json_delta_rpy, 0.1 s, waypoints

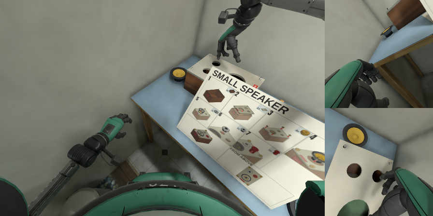R 615 -304 199, -36 -31 -88, 85 29 -44, 79, tips 15 -12 123, 18 105 124, 5 60 109, -10 41 66, -21 39 60. L 369 166 -6, 39 -15 -91, -84 35 -41, 46, tips 15 -17 124, 21 -77 125, 4 -77 125, -13 -77 121, -27 -79 109. Base. Head 0 50. Camera 122 -10 528, 56 1 -83, 0 -100 -1

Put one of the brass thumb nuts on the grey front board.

{"right": {"rotation": {"roll": 0.3, "pitch": 0.0, "yaw": 0.2}, "grip": 0.75, "thumb": {"thumb_x": 0.1, "thumb_y": 0.2, "thumb_z": 0.3}, "index": {"index_x": -2.4, "index_y": 1.0, "index_z": -0.7}, "middle": {"middle_x": 1.0, "middle_y": -16.0, "middle_z": -34.0}, "ring": {"ring_x": -0.1, "ring_y": 0.1, "ring_z": 0.1}, "little": {"little_x": 0.3, "little_y": 0.0, "little_z": 0.0}}, "left": {"position": {"x": -0.2, "y": 0.1, "z": -0.8}, "rotation": {"roll": -0.1, "pitch": -0.2, "yaw": -0.9}, "grip": 0.48, "thumb": {"thumb_x": 0.1, "thumb_y": 0.2, "thumb_z": 0.0}, "index": {"index_x": 0.1, "index_y": -0.6, "index_z": 0.8}, "middle": {"middle_x": 0.5, "middle_y": -0.4, "middle_z": 0.0}, "ring": {"ring_x": 0.0, "ring_y": -0.1, "ring_z": 0.0}, "little": {"little_x": -0.4, "little_y": 0.3, "little_z": -0.4}}, "base": {"forward": 0.4, "left": 0.3, "turn_left": 0.0}, "head": {"pan": -0.2, "tilt": -0.4}}
